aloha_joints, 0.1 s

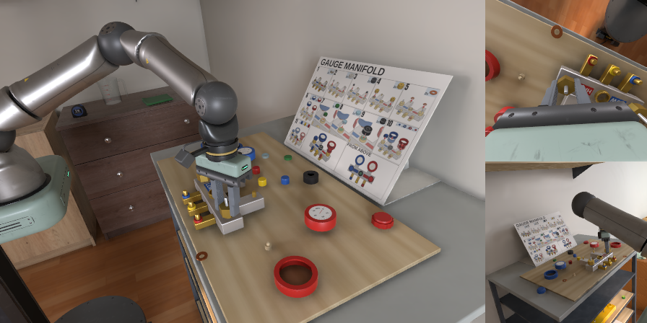R joints -2 65 -68 87 58 70 78, 494 -360 63, -6 -3 -100, -46 89 0, 31. Torso joints 506. Camera 349 -864 439, 32 83 -46, 91 -41 -11
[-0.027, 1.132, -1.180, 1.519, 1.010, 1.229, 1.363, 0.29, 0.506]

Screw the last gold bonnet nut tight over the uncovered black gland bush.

[-0.026, 1.191, -1.242, 1.491, 1.078, 1.317, 1.824, 0.20, 0.505]
